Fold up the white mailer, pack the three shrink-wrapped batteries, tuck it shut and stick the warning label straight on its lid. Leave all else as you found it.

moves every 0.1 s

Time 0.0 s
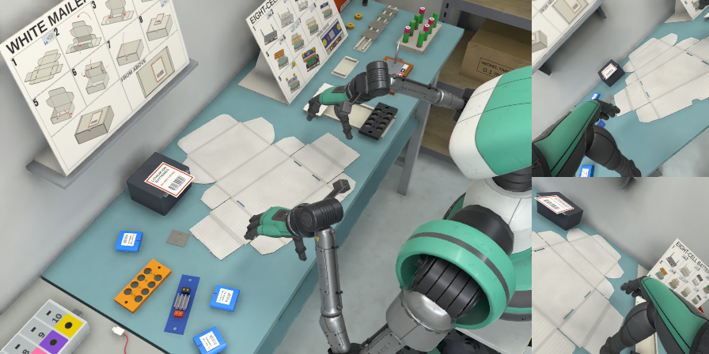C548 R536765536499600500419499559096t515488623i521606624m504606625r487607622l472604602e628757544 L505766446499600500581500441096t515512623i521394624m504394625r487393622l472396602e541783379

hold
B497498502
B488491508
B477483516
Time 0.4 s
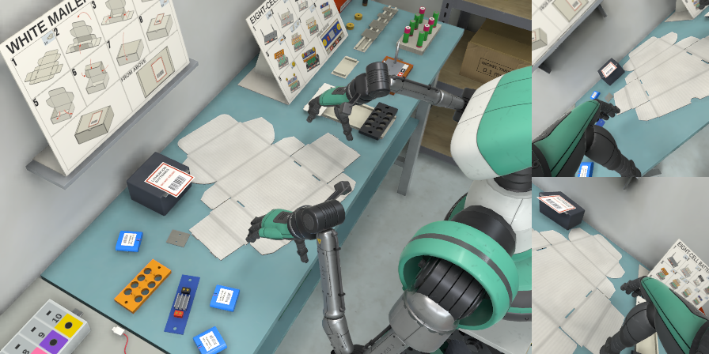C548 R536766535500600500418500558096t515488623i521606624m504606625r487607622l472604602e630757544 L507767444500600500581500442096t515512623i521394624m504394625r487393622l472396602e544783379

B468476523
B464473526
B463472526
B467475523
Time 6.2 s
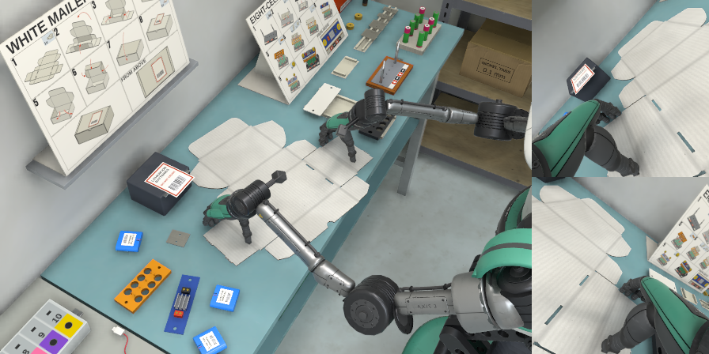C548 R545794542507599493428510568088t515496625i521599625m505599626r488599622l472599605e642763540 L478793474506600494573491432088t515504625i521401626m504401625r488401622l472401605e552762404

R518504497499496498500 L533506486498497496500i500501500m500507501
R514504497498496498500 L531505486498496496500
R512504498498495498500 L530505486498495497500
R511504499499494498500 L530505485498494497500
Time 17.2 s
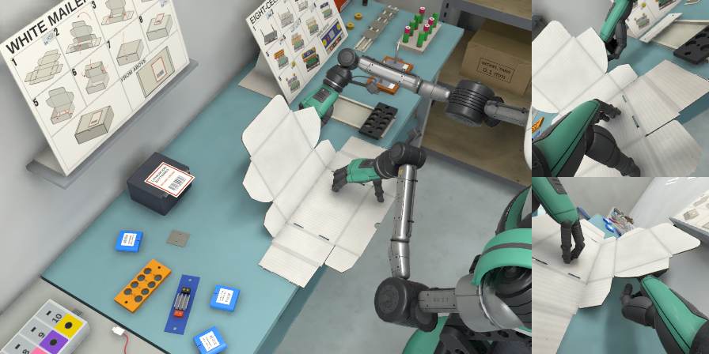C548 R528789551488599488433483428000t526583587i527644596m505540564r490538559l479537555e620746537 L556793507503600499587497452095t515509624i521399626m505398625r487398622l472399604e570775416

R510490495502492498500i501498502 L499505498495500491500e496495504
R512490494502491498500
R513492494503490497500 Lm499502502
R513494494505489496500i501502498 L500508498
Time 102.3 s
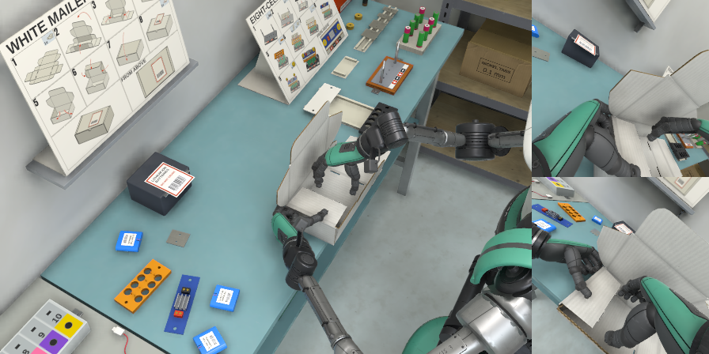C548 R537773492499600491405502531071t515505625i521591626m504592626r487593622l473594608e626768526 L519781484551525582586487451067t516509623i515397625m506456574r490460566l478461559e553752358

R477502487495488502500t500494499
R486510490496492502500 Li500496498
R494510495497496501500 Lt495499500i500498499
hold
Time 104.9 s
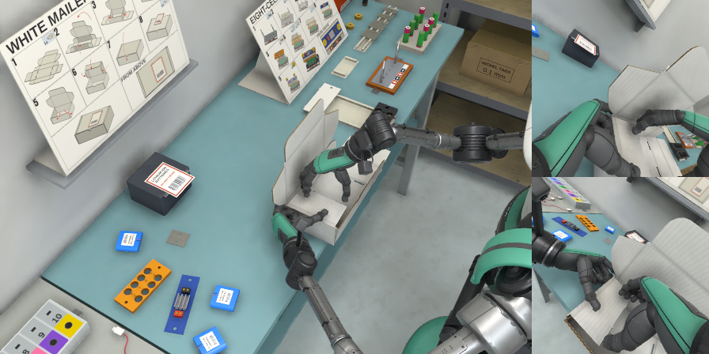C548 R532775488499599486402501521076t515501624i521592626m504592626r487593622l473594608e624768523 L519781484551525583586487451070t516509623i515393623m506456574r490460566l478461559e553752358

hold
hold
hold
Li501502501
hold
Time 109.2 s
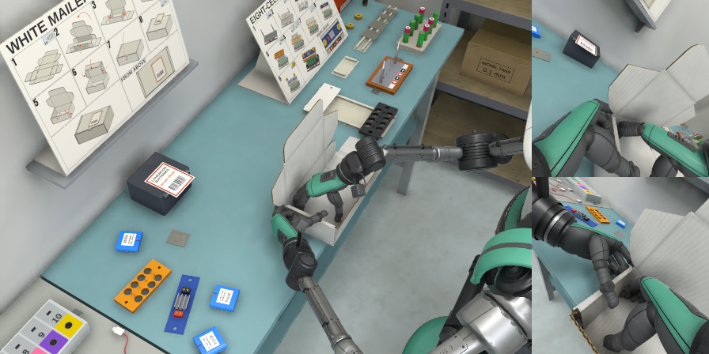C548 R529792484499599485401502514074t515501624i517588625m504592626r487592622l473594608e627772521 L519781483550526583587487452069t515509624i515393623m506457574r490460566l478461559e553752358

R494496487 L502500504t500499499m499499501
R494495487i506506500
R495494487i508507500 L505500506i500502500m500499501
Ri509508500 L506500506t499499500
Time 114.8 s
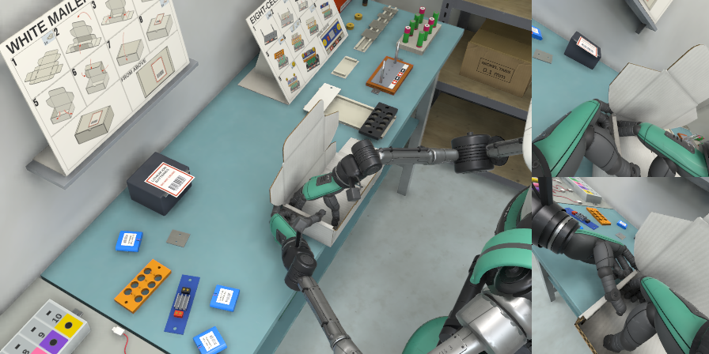C548 R527792481500599485401503516076t515501624i521592626m504593626r487592622l473594608e624772518 L518781483549526583587487452067t516508623i515395624m507457574r490460566l478461559e553751357

hold
hold
Ri507504499 Li501500500m499499505
Ri507504498 Li501500501
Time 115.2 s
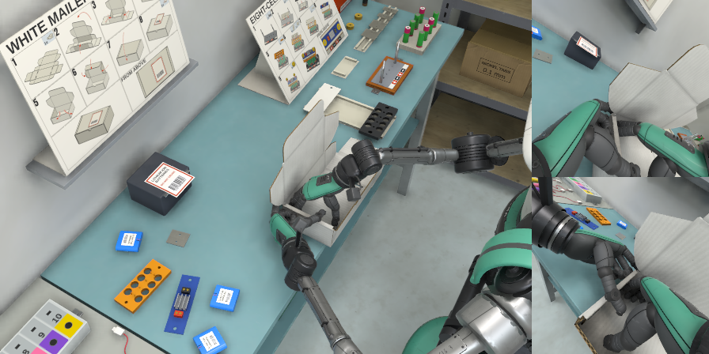C548 R527792481500599485401503516076t515501624i521592626m504593626r487592622l473594608e624772518 L518781483549526583587487452068t516508623i515394623m506457574r490460566l478461559e553751357

L506502506501502501500
R499497494 L507503506502502503500t496499500
R499498494 L507504506503501504500
R499499494i507506500 L507505506503501504500
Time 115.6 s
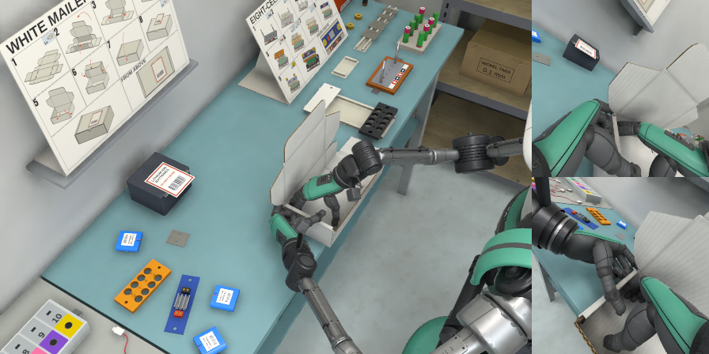C548 R527792481500599484401502516075t515501624i521591625m504593626r487592622l473594608e625772519 L518781483548526583587491452068t517508623i515393623m506457574r490460566l478461559e554753357

R499499494 L507506506503502505500i500501500
R499499494 L508507506503502505500
R499500494 L508507506503501505500i500501501
Lm500500504
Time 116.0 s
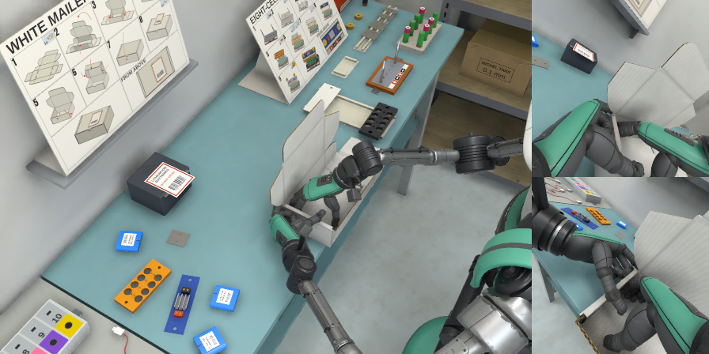C548 R527792481499599484401502516076t515501624i521593625m504593626r487592622l473594608e625772519 L518781483548527584587497451068t523508623i514393623m506456574r490460566l478461559e556756358

Lt489499500
Ri506503500 Li502503501
hold
Lt488498500
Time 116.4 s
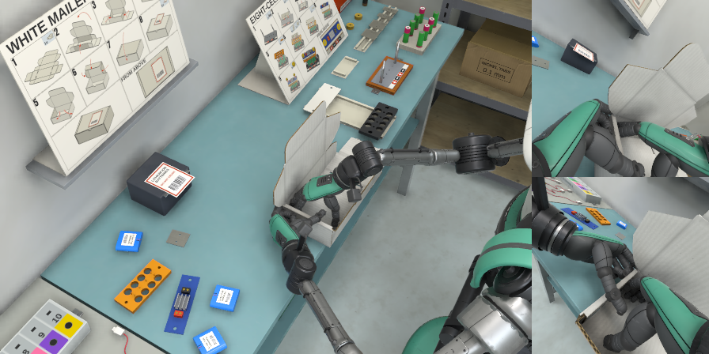C548 R527792481499599484401502516076t515501624i521593625m504593626r487592622l473594608e625772519 L517781483548526584587497452067t523509623i514396624m506457575r490460566l478461559e556756358

R499498494i507502500 Li502500500
Li502499500
R499499494 L509506506503501503500t487497500
R499500494i506501499 L509507506504501505500i502498500m500499503
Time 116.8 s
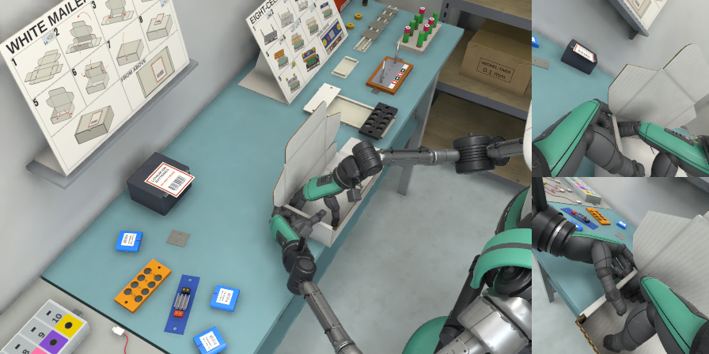C548 R527792481499599485401502516076t515501624i521593626m504593626r487592622l473594608e625772519 L517781483547526584588498452068t523509623i515395624m506457575r490460566l478461559e556757358

L509508506503502506500t487498500
Lt487498500
R499500494r500501500 Lt487499499
Lt483499499m500500503
L508507506t483498499i503500500
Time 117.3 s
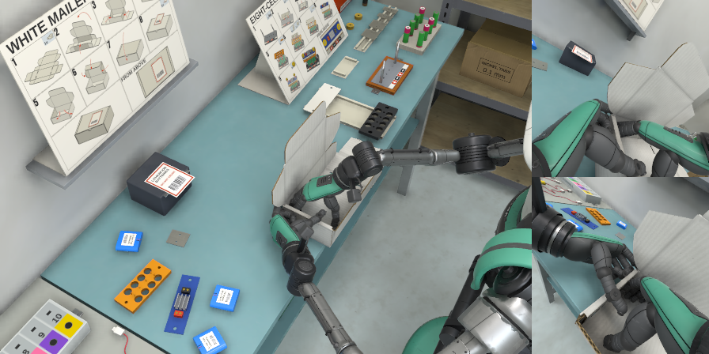C548 R527793481499599484401501516076t515501624i521592625m504593626r487593622l473594608e625772518 L518782483547526584587500451067t526507623i515394623m506457574r490460566l478461559e557759358

Lt483500499
Ri507503500 Lm500500503
Lt488501500
L509508506503501505500t487501499
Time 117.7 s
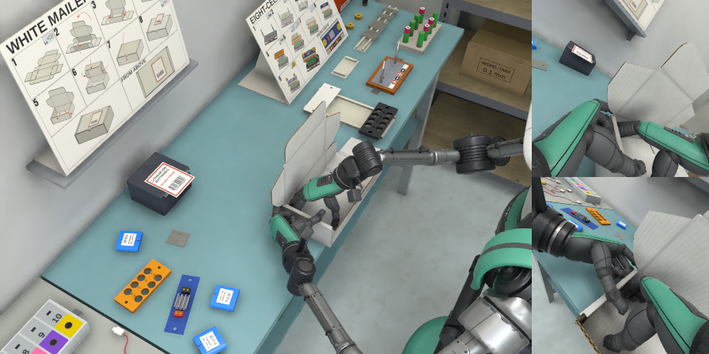C548 R527793481499599484401501516076t515501624i521592625m504593626r487593622l473594608e625772519 L518782483547526584587500451066t526507623i516394623m506457574r490460566l478461559e557759358

L509509506504501507500i501501500
Ri506502501 Lt485501500
Lt479501500i500502501
Lt483502500i500503501
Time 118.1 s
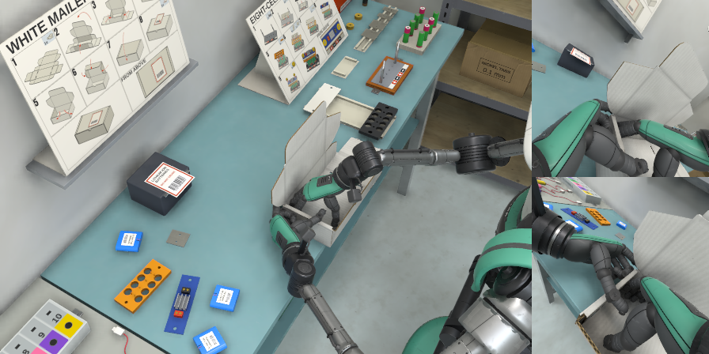C548 R527793481499599484401501516076t515501624i521593626m504593626r487593622l473594608e625772519 L518782483547526584587504451066t530507623i516395623m506457574r490460566l478461559e559761358

Lt478500500i500505502m500500502
Rr500500499 L508508506502500504500i501506502
Ri507501499 Li501506502
Lt477498499
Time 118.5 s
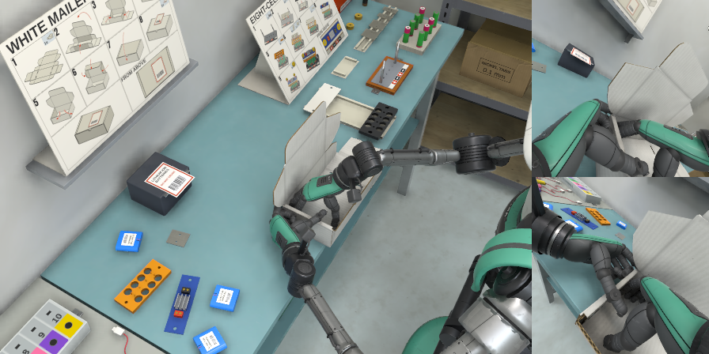C548 R527793481499599485401501516076t515501624i521593626m504593626r488591621l473594608e625772519 L517782483547526585587504451066t529509623i515399625m506457574r490460566l478461559e559761358

Ri506500499r500501500 Lt477497499i502505501
Lt477497499
hold
Rr500501500 L509509506i501502501m499499502
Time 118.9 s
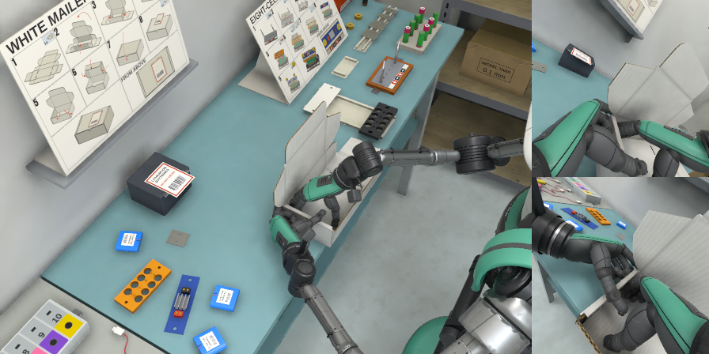C548 R527793481499599485401501516076t515501624i521592625m504593626r488592621l473594608e625772518 L517782483546526585587504451063t528507623i516403625m506457574r490460566l478461559e559761358

Li501503501
hold
hold
Ri507501501 Li501504501
hold
hold
Rr500501500 Lm501500502
Li501504501
Ri506500500r499502500
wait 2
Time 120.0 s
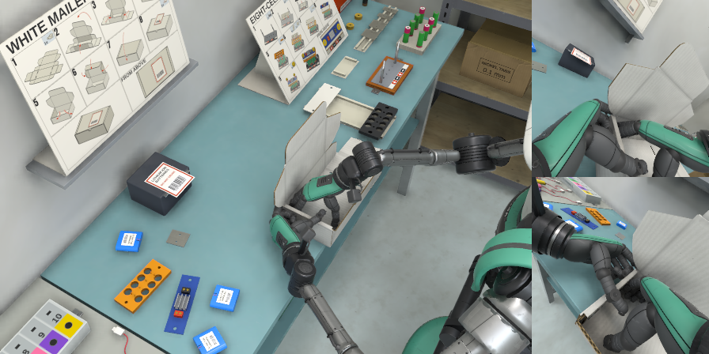C548 R527793481499599485401501516076t515501624i521592626m504593626r488593622l473594608e625772518 L517782483546526585587504451062t529507623i515403626m506457574r490460566l478461559e559761358

hold
Ri506500500
hold
Li500504501m499499502
Ri506499500
hold
hold
Ri506500500
Li501505501
hold
hold
Li501504501
Lm501500502
Lt476499499
hold
Lm500499502
Rr499501500 Li502503501
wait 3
Lm499500502
Li501504501
Rr500500499
hold
hold
Li501503501m500499502
Rr499502500
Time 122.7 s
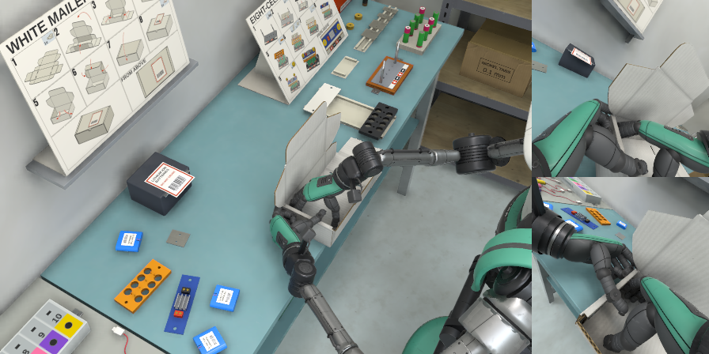C548 R527793481499599485401501516076t515501624i521592625m504593626r488591621l473594608e625772518 L517782483546526585587504451062t529507623i516403626m506457574r490460566l478461559e559761358

Lt476499499
Lt475499499
Rr499502500
Li500503500
hold
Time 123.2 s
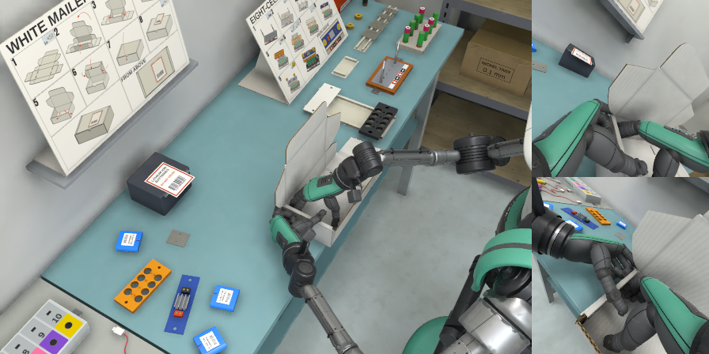C548 R527793481499599485401501516076t515501624i521592625m504593626r488592622l473594608e625772518 L517782483546526585587504451064t528508623i516402626m506456574r490460566l478461559e559761358

Lt475497499
Li501502501
Lt475498499
Li501503501
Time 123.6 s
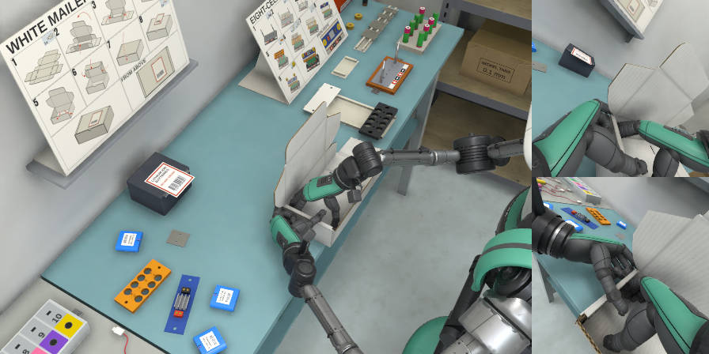C548 R527793481499599485401501516076t515501624i521592625m504593626r488593622l473594608e625772518 L518782483546526585587504451063t528507623i515402626m506456574r490460566l478461559e559761358

Lm500500502
hold
Lt474498499
Lm501500502
hold
Lt473497499
Rt500501500i505499501
R499499497t500505500i501494500m500495500r500496500l500496502 L506506506i502503501
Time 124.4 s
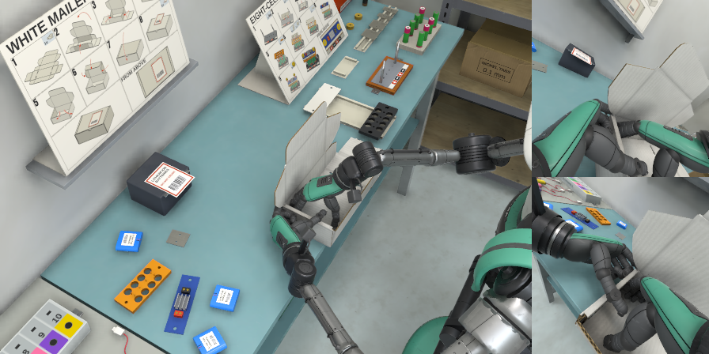C548 R527793481499599485401501516076t515501624i521592625m504593626r488593622l473594608e625772518 L518782483546526585587503451064t528508623i515403626m507456574r490460566l478461559e559761358

R501498502i500495500r500495500 L502502505t473497498m500501502
R505497510t500505500m500495500r500495500l500496501 L500500504t473497498
R511497519t500505500i500495500m500495500r500495500l500496500 Lt474496499m499500502
R513498525503498499500t500506500i500497500m500499499l500497500
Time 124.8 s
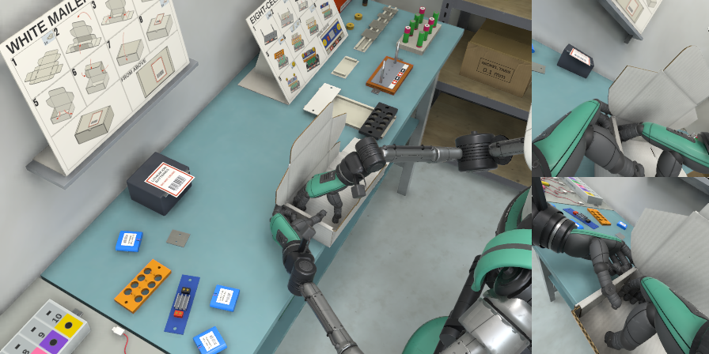C548 R529792484499599484401501513064t515507624i521587625m504587626r488586622l473588609e628772521 L518780483547526585587504451063t522510623i516406626m507457575r490460566l478461559e558760358

R512500525507496499500t501517499i500491500m500496499 Lt478496499i501500500
R508502520510495499500t502527496i500485499m500492499 Lt479495499
R505505515510494499500t500497500i500501500m500499500 Li501499500
R503507510507494499500i500506500 L499505500501501503500t478495498m499500500
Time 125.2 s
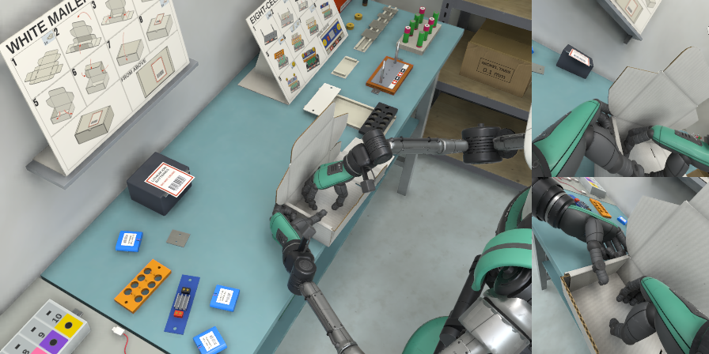C548 R534792493500600497400501507036t516527623i521575625m504580625r488584622l473586609e632771526 L518780484547526585587504451064t521510623i516405626m506457576r490460566l478461559e558760359

R501511506504495499500 L498504500500501502500i500499500m500500499
R500510503 L494501499498501500500
R500508502r499501500 L488495496495503498500t480497498
L484484487494504500500
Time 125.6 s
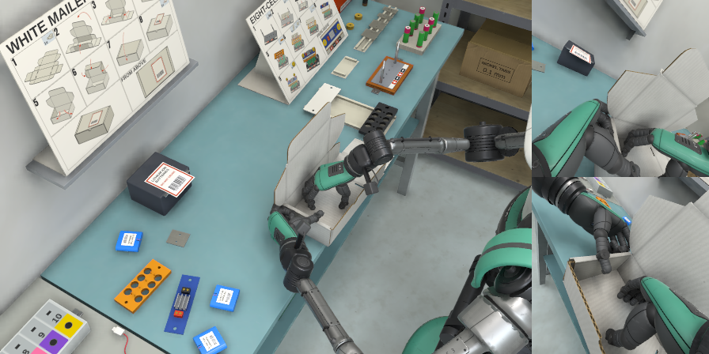C548 R534794495500600500400500502058t515510624i522583625m504584625r487584622l473586609e633771528 L516780483550528582586497449062t512507623i515403626m506457575r490460566l478461559e555756359

Ri499502500m499500501 L482471477496505504500i501500500
L482465470496507507500t494499499i500496499e496475485
Ri499503501r501500500 L481464470493508508500t505504501i499492498
Ri499504501 L484473478493506507500t512507501i499492498
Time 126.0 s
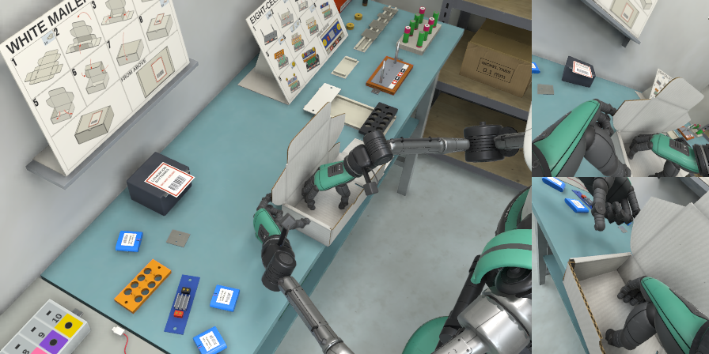C548 R534794494500600500400500502057t515510624i521582625m504583625r487585622l473586609e633771528 L509767472554538575582499442063t502506622i516400625m506457575r490460566l478461559e553745353

Rm500502501 Lt513506501
Ri499505500 L498498499
L499501501
hold
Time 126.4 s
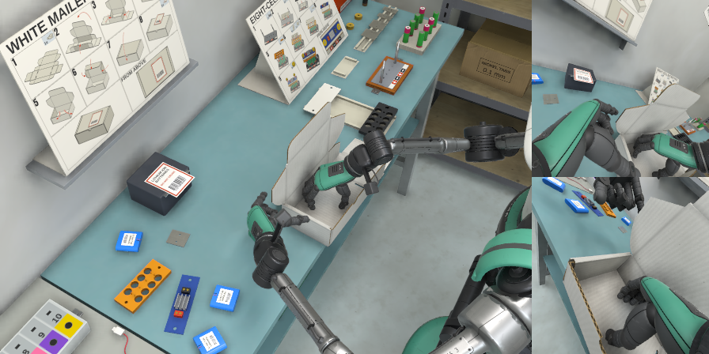C548 R534794494500600500400500502058t515510624i521583626m504583625r488585622l473586609e633771528 L507764469554543573580500440071t514512623i515395624m506457575r490460566l478461559e552743353

R500508501 L506501498500502500500
R500509501500500499500i500504500 L516501493499504500500
R500511501i500505500 L522501491
R500512501m500503501 L523500493499502501500
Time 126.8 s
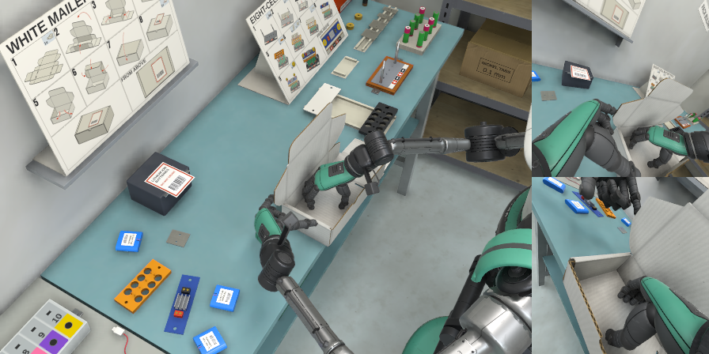C548 R534794495498600500400498501059t515510624i520584625m504583625r488585622l473586609e633771528 L512764467556543570578500438071t515512623i515394624m506457575r490460566l478461559e554742349

R500512501500501499500 L523501497498500501500
L522501502498498501500
Rm500504501 L520500506498496502500i502502501
R501512501i501501500r499500500 L518500510497496502500i502503501
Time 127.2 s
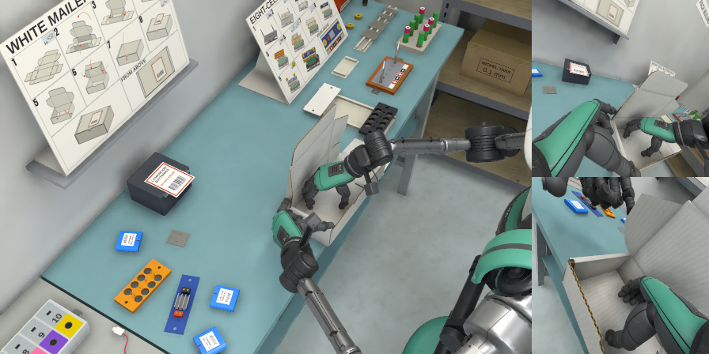C548 R534794495498600500400498502060t515509624i521587625m504582625r488584622l473586609e633771528 L522764466553547571580500440072t515512623i514392623m506457575r490460566l478461559e557738344

Ri501500500m500505501 L516500514497496501500
Rt500501501i501499500 L515500516498497501500i502503501
Rm500505501 L513501518498497501500i502500501
Ri500498500 L510502519499497501500
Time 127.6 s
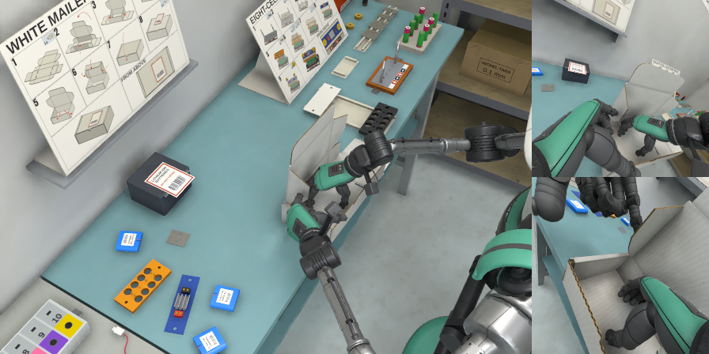C548 R534794495499600500400499502060t515510624i521587625m504583625r487584622l473586609e633771528 L528764471547550572584500445070t515512623i515397624m506457575r490460566l478461559e556735344

Ri500497500m500505501 L506503521499498501500i502499500
L504505522498498501500i501500500
Ri500497500m500506501 L500506523498498501500
Ri500497500 L496506522e490507518
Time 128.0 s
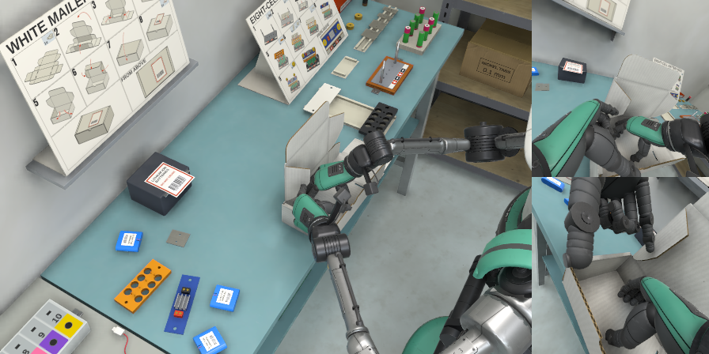C548 R534794495499600500400499502060t515510625i521586625m504583625r487584622l473586609e633771528 L531766479544552573586500449070t515512623i516397625m506457575r490460566l478461559e553738350

Ri500497500m499506501 L493505518499499500500
Ri500497500 L493503513i500496499
L494503508i500494498
Ri499497500 L495502504
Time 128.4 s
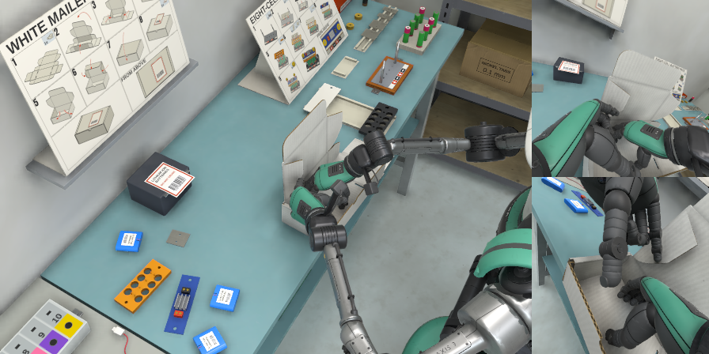C548 R534794495499600500400499502059t515510625i521584625m504585625r487584622l473586609e633771527 L529767485543553573586500449070t515512623i516397625m506457575r490460566l478461559e550740355

L498501500i499495498
L501500496500501500500i499495498
L506499488499502500500
Ri500499500m500504501 L511498480498503501500
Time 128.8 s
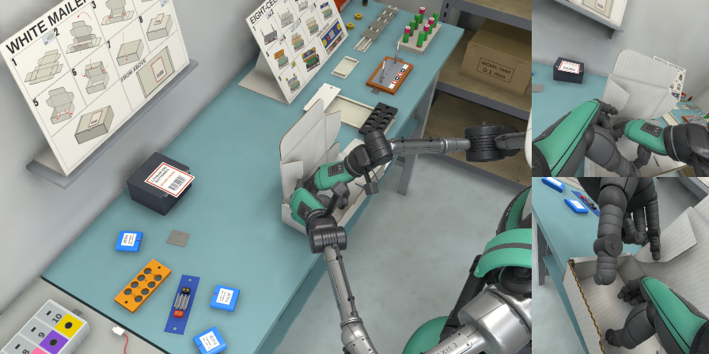C548 R534794495499600500400499502059t515510625i521583625m504585625r487584622l473586609e633771527 L530767482544553572586500448072t515512623i516393623m506457575r490460566l478461559e551739353

R501513501500500499500t499500499 L514497476497504502500
L515497476496505502500
L514496477493507504500i499500500
L512493478490509507500i500502501
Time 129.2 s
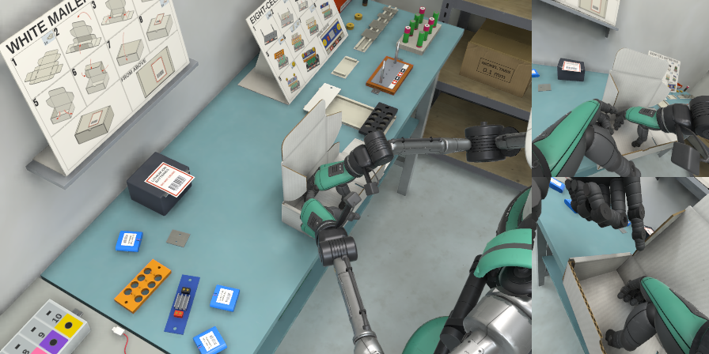C548 R534794495498600500400498502059t515509624i521583625m504585625r487584622l473586609e633771528 L535766473546558567583500444073t515512623i515391623m506457575r490460566l478461559e556733344

Ri501500500 L510493482488511509500
Rt499501501m500503502 L507495488487511509500i500502501
L505496494488510509500
L504497499489510510500
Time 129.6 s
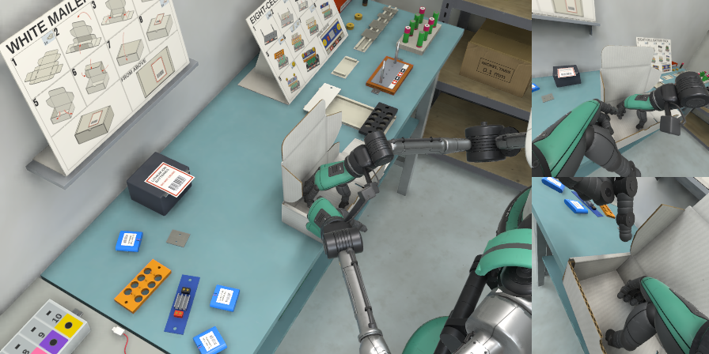C548 R534794495498600500400498502059t515509624i521583625m504584625r487584622l473586609e633771528 L540764465545576547573500431072t515512623i515394623m506457575r490460566l478461559e556730342

Ri500501500 L504498504489510511500
L505498509489510511500
L504499508492507508500
L501500505496503504500
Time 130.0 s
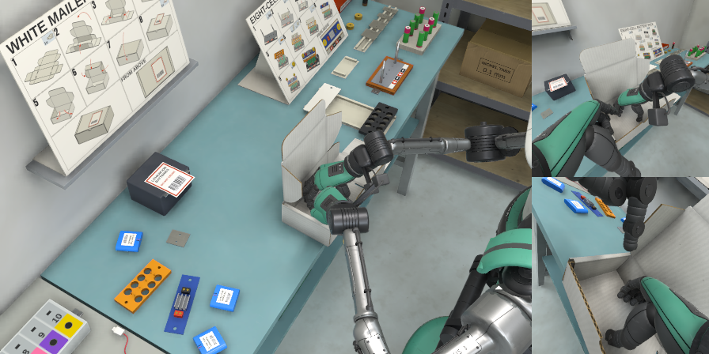C548 R534794495499600500400499502060t515509624i522584625m504584625r487584622l473586609e633771528 L542763466537588530563500422072t515512623i515394623m506457575r490460566l478461559e552730348

L499501501499501501500
hold
L498501501
hold
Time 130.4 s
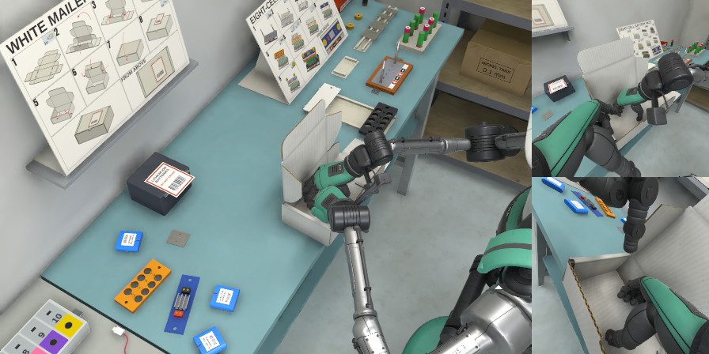C548 R534794495499600500400499502060t515509624i522584625m504584625r487584622l473586609e633771528 L542763466536589529562500422072t515512623i515394623m506457575r490460566l478461559e551730349

L493501495503497497500
Rm500503501 L484502485507493492500
L478502483510491489500
L476502489511491488500
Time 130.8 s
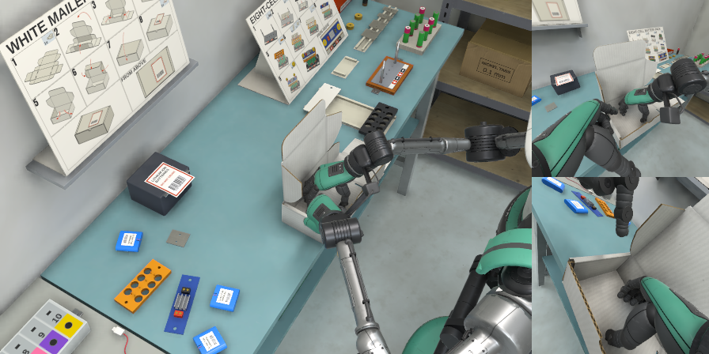C548 R534794495499600500400499502059t515510624i522584625m504585625r487584622l473586609e633771528 L537763462542582540568500427072t515512623i515394623m506457575r490460566l478461559e556729343

Rt499501500 L473502500511491489500
L468500511512491489500
Rm500502501 L473499516510493491500e491506511
L484499516506495494500
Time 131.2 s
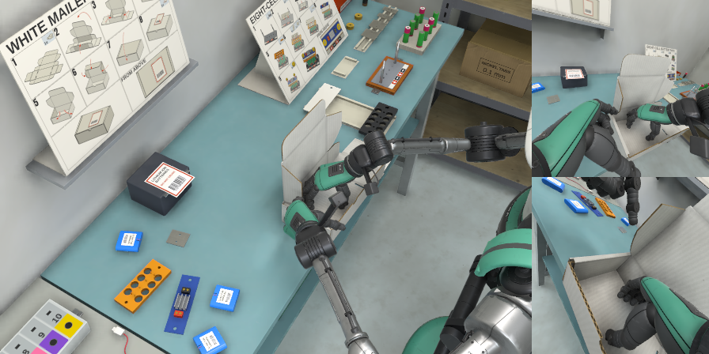C548 R534794495499600500400499502060t515510624i522584625m504585625r487584622l473586609e633771528 L527763465548567557576500435072t515512623i515394623m506457575r490460566l478461559e555731344

L497499516
Rm500502502 L506500517501499499500
L508500514
Ri499500501 L505500508
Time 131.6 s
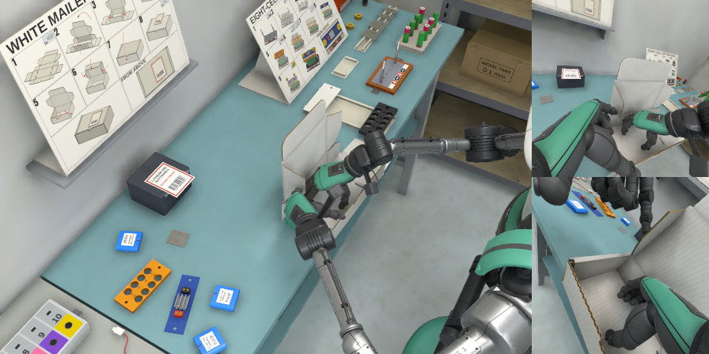C548 R534794495499600500400499502060t515509624i521584625m504584625r487584622l473586609e633771528 L527762471548564559578500437072t515512623i515394623m506457575r490460566l478461559e553733348

Ri499500500 L502500499499501501500i501501500
L503500490497503502500
L510501485494505505500
L521504483492507507500i500499500
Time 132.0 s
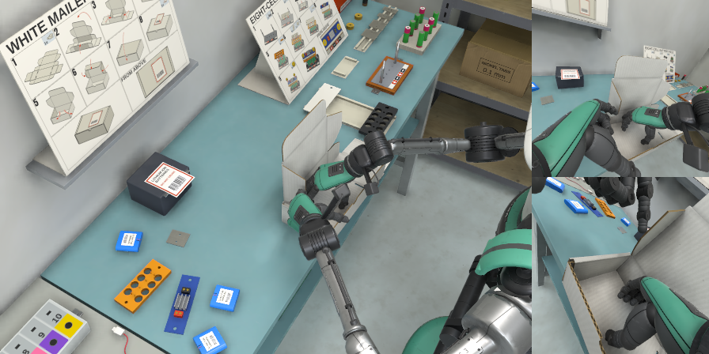C548 R534794495498600500400498502060t515509624i521584625m504584625r487584622l473586609e633772528 L529762469548567556576500435071t515512623i515395624m506457575r490460566l478461559e554731345

Rt498502500 L524504488490508509500
L521502496488509510500
Rt498502501 L516500505488509511500
L513500511489509512500
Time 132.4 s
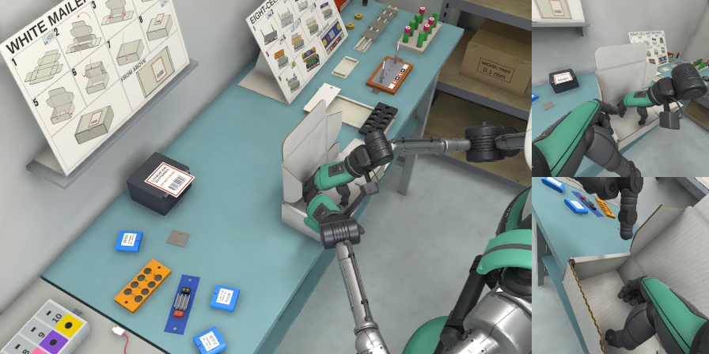C548 R534794495498600500400498502059t515509624i521584625m504584625r487584622l473586609e633772528 L540763464542583538567500426072t515512623i515394624m506457575r490460566l478461559e554729345

L509500511492506509500
Rm500502501
L500500502499501501500
Rt500502500i500498500m500499500
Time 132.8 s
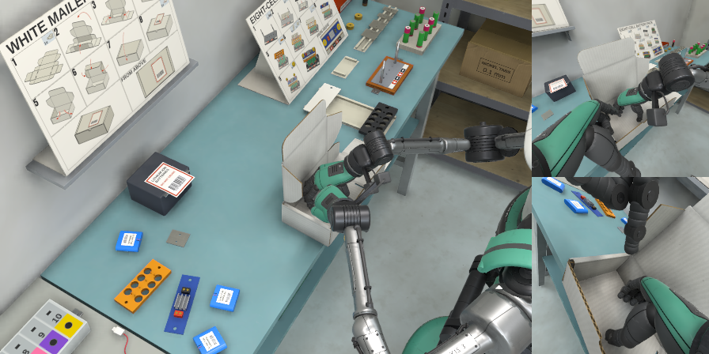C548 R534794495499600500400499502059t515510625i521584625m504584626r487584622l473586609e633771528 L542763466536588530563500422072t515512623i515394624m506457575r490460566l478461559e551730349

Rt500508499i500495500m500497499
Rt501513499i500492500m500495500 L493501495502498496500
Ri500494500m500496500 L485502486506495492500
Rt500510499i500496500m500498500 L479503482510493489500
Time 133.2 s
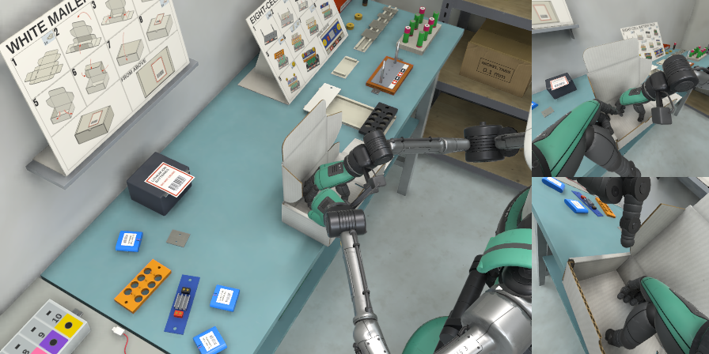C548 R534794495499600500400499502056t515511625i521581625m504582625r487584622l473586609e633771528 L540763464540585534565500424072t515512623i515394624m506457575r490460566l478461559e553729346

Rt500507499i500499500 L477503486512492488500
Rt500503500i500501500m500501500 L477502496512491488500
Rt500501500 L478502506512490488500
Rt500499500i500502500 L477502512512490489500
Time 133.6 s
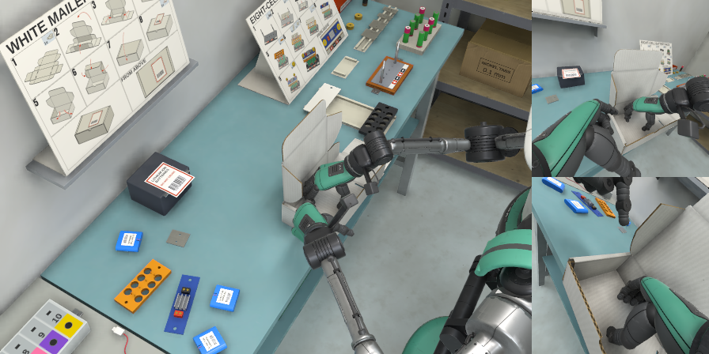C548 R534794495499600500400499502052t515514624i521581625m504582625r487584622l473586609e633771528 L531763462548570553574500433072t515512623i515394624m506457575r490460566l478461559e557730341

L475501515513490490500
Rt500498500 L482501515511491491500
L495502513509493493500
Rt500498501i500503501 L504503513506495496500
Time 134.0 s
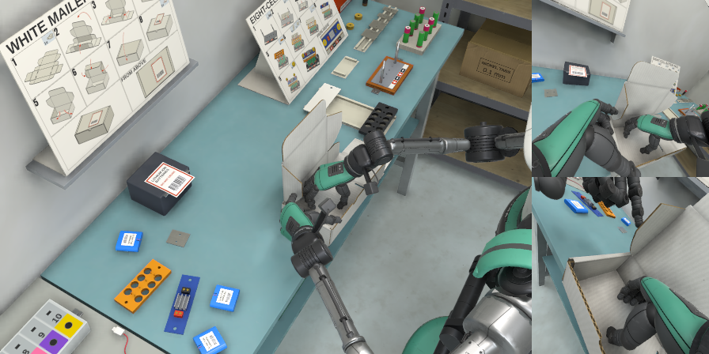C548 R534794495499600500400499502053t515513624i521580625m504582625r487584622l473586609e633772528 L525763469549553569582500442072t515512623i515394624m506457575r490460566l478461559e556734344

L508504514503495498500e497499504
L508504517501496499500e494498507
Rt500497500 L507504519500497500500
Rm500501500 L505505520498498501500
